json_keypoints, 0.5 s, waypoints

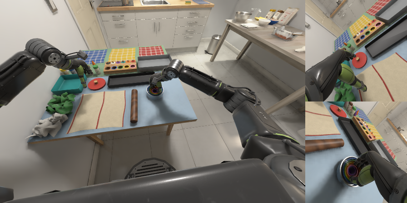R 551 -93 52, 0 0 -100, 84 54 0, 40, tips 15 19 125, 21 74 126, 4 74 126, -12 74 122, -28 76 109. L 583 282 153, -1 0 -100, -100 0 1, 96, tips 15 12 123, 21 -106 124, 4 -106 125, -13 -107 122, -28 -104 102. Base. Camera 97 -10 518, 60 -9 -79, -14 -99 0
{"right": {"points": [551.7, -93.6, 171.6, 526.0, -109.2, 51.6, 576.5, -77.1, 51.6], "thumb": [15.1, 19.1, 124.8], "index": [20.6, 73.7, 125.7], "middle": [4.2, 74.0, 125.7], "ring": [-12.2, 74.1, 121.9], "little": [-27.8, 76.3, 109.1]}, "left": {"points": [583.5, 281.9, 272.8, 524.5, 281.7, 153.3, 640.5, 281.5, 152.4], "thumb": [15.1, 12.0, 123.1], "index": [21.1, -105.7, 124.2], "middle": [4.0, -106.2, 125.3], "ring": [-12.5, -106.9, 121.6], "little": [-28.1, -104.4, 102.2]}, "base": [0.0, 0.0, 0.000]}

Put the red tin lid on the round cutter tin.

{"right": {"points": [552.1, -95.9, 206.6, 513.6, -119.6, 86.7, 589.6, -71.3, 86.6], "thumb": [15.0, 4.1, 124.8], "index": [20.6, 89.7, 125.7], "middle": [4.2, 89.0, 125.7], "ring": [-12.2, 90.1, 122.0], "little": [-27.3, 91.1, 108.2]}, "left": {"points": [583.5, 281.9, 272.8, 524.6, 281.8, 153.2, 640.6, 281.6, 152.3]}, "base": [0.0, 0.2, 0.000]}
